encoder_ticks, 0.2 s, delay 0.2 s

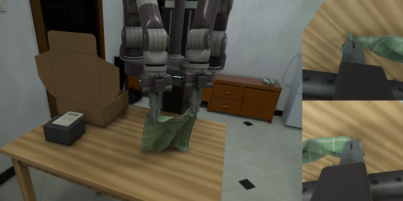R joints -34 14 55 59 1 44 -6, 446 74 210, 11 9 -99, 63 -77 0, 2. L joints -4 -5 43 114 -13 22 49, 359 185 212, 12 8 -99, 54 -84 0, 2. Torso joints 749. Base. Camera 998 258 510, -86 -31 -41, -36 93 4
1662,2208,2676,2714,2057,2550,1981,2,1997,1991,2535,3341,1898,2301,2611,2,749,0,0,2048

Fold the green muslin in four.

1700,2119,2682,2766,2027,2548,2132,4,1984,2010,2469,3291,1917,2355,2463,4,749,0,0,2048
